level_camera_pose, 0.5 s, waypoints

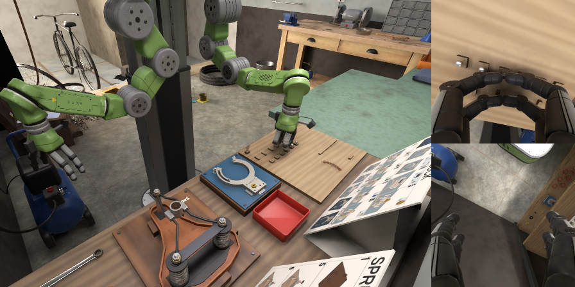R -502 520 584, 0 100 0, 96 0 -28, 126, tips 18 -74 147, 18 74 147, -18 74 147, -18 -74 147. L 264 538 742, 0 100 0, -53 0 -85, 2, tips 19 10 131, 18 -9 131, -18 -6 129, -18 6 129. Base. Camera 1365, 1 58 82, 100 -1 0
R375630396500600500596500472126t500500500i500500500m500500500r500500500 L566635435500600500447500415002t500500500i500500500m500500500r500500500 B500500500

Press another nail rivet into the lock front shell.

L554627421500600500441500419000t500495497i500506496m500505498r500497498
